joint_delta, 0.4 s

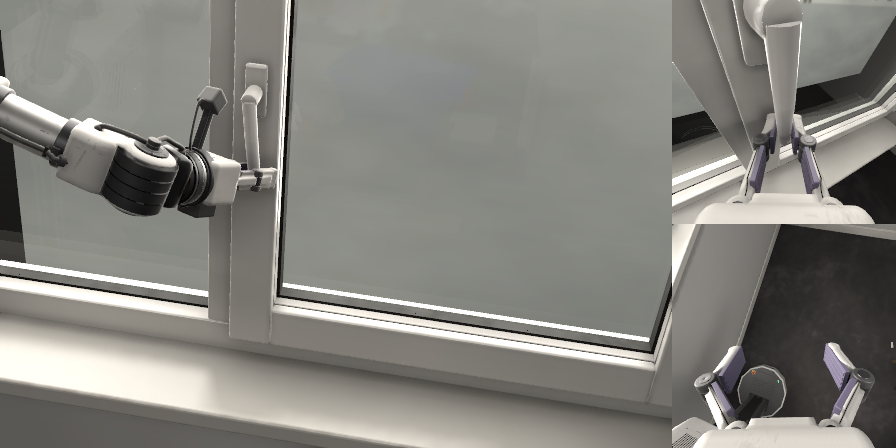R joints 171 6 83 13 -58 156, 594 -237 1392, 50 27 -82, 33 -94 -10, 96. L joints 163 22 92 -100 -60 -77, 606 579 1365, 42 84 -34, 90 -44 3, 17. Torso joints 681. Camera 835 -479 1929, -10 86 -50, 98 16 7

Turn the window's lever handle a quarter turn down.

R505498504501500501500 L511504508520478448483
